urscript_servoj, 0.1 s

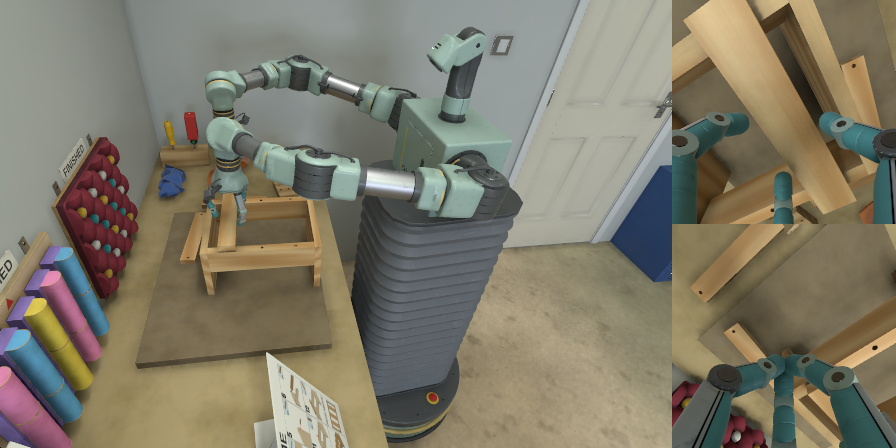R joints 103 38 -100 75 -116 110 74, 586 -279 263, 0 0 -100, -29 96 0, 0, tips 0 -7 147, 6 4 147, -7 4 147. L joints 97 -7 -97 51 -115 104 20, 593 -75 224, 5 0 -100, 100 -8 5, 70, tips 0 43 147, 37 -22 147, -37 -22 146. Torso joints 427. Base. Camera 555 828 900, -22 -75 -63, -97 24 6
servoj([1.7935, 0.6664, -1.7419, 1.3176, -2.0161, 1.9249, 1.2916]) # right
rq_move(255) # right
set_thumb([0.000, -0.007, 0.147]) # right
set_index([0.006, 0.004, 0.147]) # right
set_middle([-0.007, 0.004, 0.147]) # right
servoj([1.6860, -0.1168, -1.7007, 0.8886, -2.0030, 1.8096, 0.3509]) # left
rq_move(130) # left
set_thumb([0.000, 0.043, 0.147]) # left
set_index([0.037, -0.022, 0.147]) # left
set_middle([-0.037, -0.022, 0.146]) # left
set_torso([0.427])
set_base([0.000, 0.000, 0.0000])

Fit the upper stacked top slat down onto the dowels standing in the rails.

servoj([1.7931, 0.6660, -1.7421, 1.3165, -2.0160, 1.9248, 1.2909]) # right
set_thumb([0.000, -0.002, 0.144]) # right
set_index([0.001, 0.002, 0.144]) # right
set_middle([-0.003, 0.002, 0.145]) # right
servoj([1.7019, -0.1223, -1.7010, 0.8763, -1.9943, 1.8237, 0.3356]) # left
rq_move(129) # left
set_thumb([0.000, 0.044, 0.147]) # left
set_index([0.037, -0.022, 0.146]) # left
set_base([0.000, 0.000, -0.0001])
